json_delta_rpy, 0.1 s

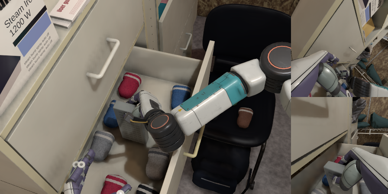R 615 -59 183, 59 34 -73, 57 -82 8, 25, tips 15 23 122, 21 63 123, 3 62 123, -12 60 119, -28 59 108. L 440 123 336, 9 -98 -17, -100 -8 -5, 93, tips 15 10 122, 21 -103 119, 4 -105 123, -13 -106 119, -28 -101 98. Camera 170 184 970, 46 -32 -83, -66 -75 -8

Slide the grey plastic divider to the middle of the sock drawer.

{"right": {"position": {"x": -0.8, "y": 1.0, "z": 0.2}, "rotation": {"roll": 0.0, "pitch": 0.1, "yaw": 0.1}, "grip": 0.11}, "left": {"position": {"x": -1.2, "y": 0.7, "z": 0.1}}}
